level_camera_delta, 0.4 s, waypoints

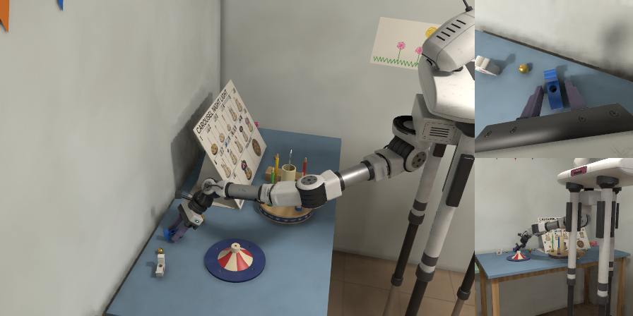R -204 1090 1292, -63 73 -25, -38 -1 92, 42. Base. Camera 1912, 1 51 86, 100 -3 0

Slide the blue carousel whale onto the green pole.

R500500500500500500458
